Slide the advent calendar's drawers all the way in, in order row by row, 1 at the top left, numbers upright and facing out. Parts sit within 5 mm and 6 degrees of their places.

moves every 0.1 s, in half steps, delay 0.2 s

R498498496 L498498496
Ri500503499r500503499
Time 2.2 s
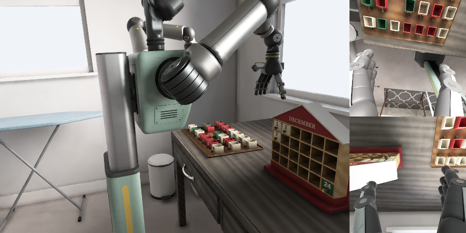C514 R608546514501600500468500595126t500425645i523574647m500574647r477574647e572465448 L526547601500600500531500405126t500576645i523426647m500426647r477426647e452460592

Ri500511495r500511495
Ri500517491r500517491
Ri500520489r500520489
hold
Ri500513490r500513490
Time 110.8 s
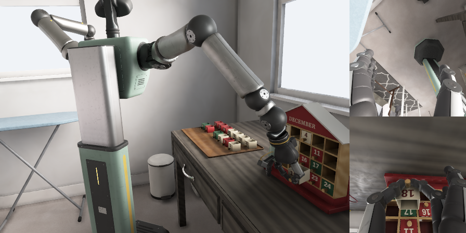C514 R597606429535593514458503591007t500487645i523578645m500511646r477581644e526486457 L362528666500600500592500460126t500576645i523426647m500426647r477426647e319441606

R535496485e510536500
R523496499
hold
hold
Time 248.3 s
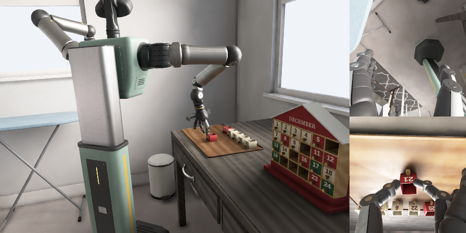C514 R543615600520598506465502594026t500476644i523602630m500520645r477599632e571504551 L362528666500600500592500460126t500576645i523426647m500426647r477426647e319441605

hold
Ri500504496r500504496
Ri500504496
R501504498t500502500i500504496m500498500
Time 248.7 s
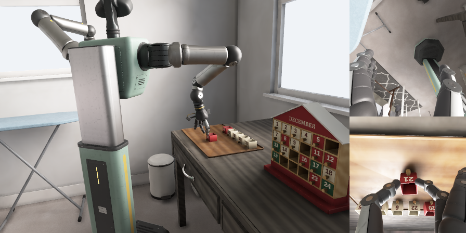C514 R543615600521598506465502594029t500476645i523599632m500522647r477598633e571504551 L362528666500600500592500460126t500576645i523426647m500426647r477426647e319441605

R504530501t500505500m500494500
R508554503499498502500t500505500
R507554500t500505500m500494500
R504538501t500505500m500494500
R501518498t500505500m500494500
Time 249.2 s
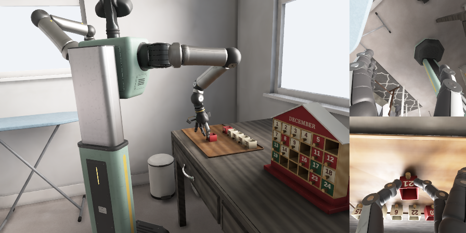C514 R545623600520598505464502593020t500480645i523598633m500518647r477598633e571509553 L362528666500600500592500460126t500576645i523426647m500426647r477426647e319441605

Rt500505500m500494500
Rt500505500m500495500
Rt500503500m500497500
Rt500508496i500503497m500487494r500503497
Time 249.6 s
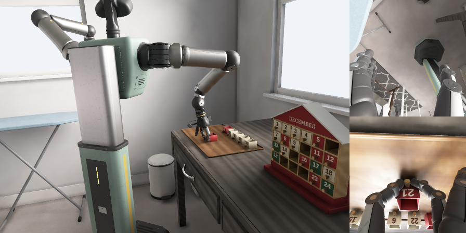C514 R545626601520598506464502593010t500484645i523598633m500512647r477598633e570510553 L362528666500600500592500460126t500576645i523426647m500426647r477426647e319441605

Rt500516492i500500499m500475487r500501500
Rt500522488i500497502m500467479r500497502
Ri500495504m500468480r500495504
R501490498t500516493i500496503m500475487r500494505
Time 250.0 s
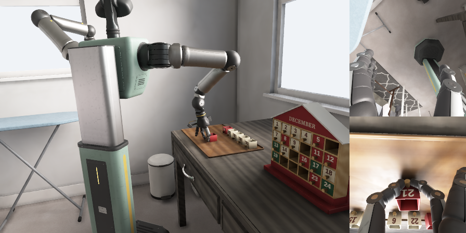C514 R545626600520598505464502593006t500487644i523596635m500511646r477598634e570510553 L362528666500600500592500460126t500576645i523426647m500426647r477426647e319441606

R501482498t500510496i500497502m500484493r500493505
R500484500t500509497
Ri500498501m500484493
Ri500497502r500496502
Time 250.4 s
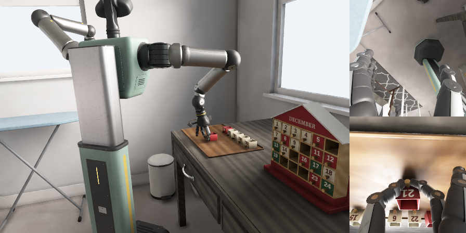C514 R545624600520598505464502593006t500486644i523590639m500511646r477590639e571509553 L362528666500600500592500460126t500576645i523426647m500426647r477426647e319441605

Rt500510496i500496502r500496502
R499496497i500496502r500496502
R499478497r500495502
R501458496i500497502r500495502
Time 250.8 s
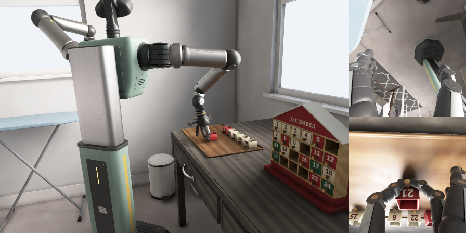C514 R545624600520598505464502593007t500486645i523585642m500511646r477585642e571509553 L362528666500600500592500460126t500576645i523426647m500426647r477426647e319441605

R503440485i500496502r500495502e507468476
R509434470r500496502e511464456
R517450439501500498500i500499500
R525474413501500496500t500513494i500499500m500481491
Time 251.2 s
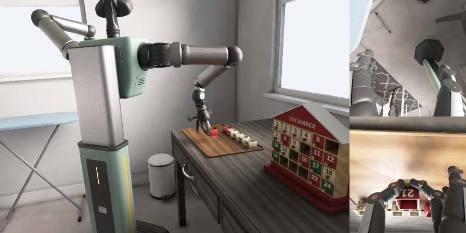C514 R546612598520598506464502593007t500486645i523581644m500511646r477580644e572503546 L362528667500600500592500460126t500576645i523426647m500426647r477426647e319441606

R529492401501498496500t500511495i500498501m500483492r500498501
R529504401501498496500t500510496i500497501m500485493
R529506401501500496500i500497501
R528506398501500496500
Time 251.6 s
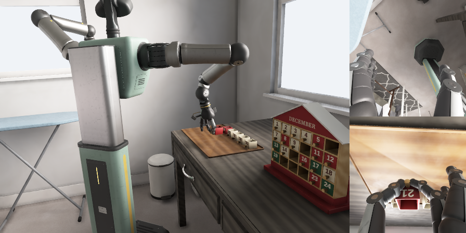C514 R552610578522597507463502593006t500486645i523580644m500511646r477577645e572503520 L362528666500600500592500460126t500576645i523426647m500426647r477426647e319441606

R529506401501498496500
R529506401501498496500
R527504400501498496500
R527504400501498496500
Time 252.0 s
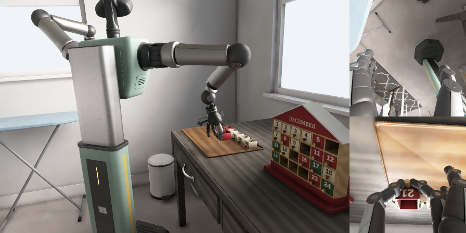C514 R559611556525597508463502593007t500486645i523578645m500511646r477577645e562504490 L362528666500600500592500460126t500576645i523426647m500426647r477426647e319441606

R528504403501498496500
R528506403501498496500
R527506400502498494500
R526504402e409482435
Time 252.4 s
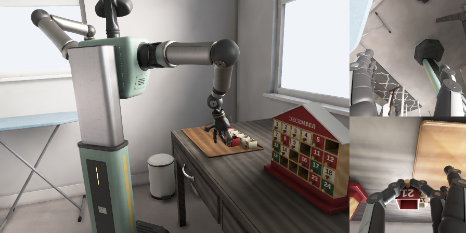C514 R565613535528596508462503592007t500486645i523578645m500511646r477577645e543500466 L362528666500600500592500460126t500576645i523426647m500426647r477426647e320441606

R527504400501498496500
R528504403502498497500e439466468
R528506403502498497500e474444492
R528506403501498496500e493440503
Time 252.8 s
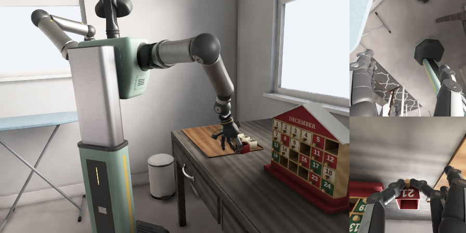C514 R572614514531595510461503592007t500486645i523578645m500511646r477577645e526494455 L362528666500600500592500460126t500576645i523426647m500426647r477426647e320441606

R527506404501498496500e502450508
R529506401501500496500e495466504
R528506403501500496500e482488495
R526504402501498496500
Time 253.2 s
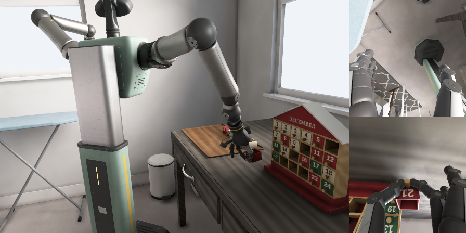C514 R579616493533594511460504592007t500486645i523578645m500511646r477577645e525484456 L362528666500600500592500460126t500576645i523426647m500426647r477426647e319441606

R526504402502498497500
R528504405502500497500
R530504417501500496500
R532504435501498496500
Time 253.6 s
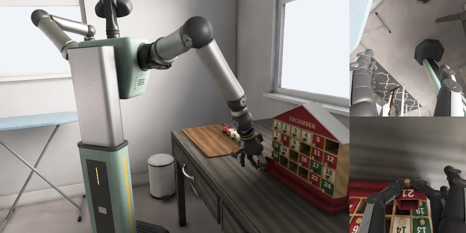C514 R584617474535593512459504591007t500486645i523578645m500511646r477577645e522484455 L362528666500600500592500460126t500576645i523426647m500426647r477426647e320441606

R536502462
R536500486
R522498500
R506498502
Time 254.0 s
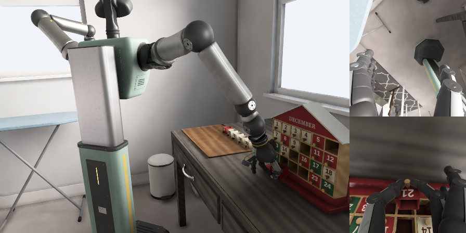C514 R593618462537592513458504591007t500486645i523578645m500511646r477577645e524488455 L362528666500600500592500460126t500576645i523426647m500426647r477426647e320441606

hold
hold
R511494505499502497500
R525490510498502496500
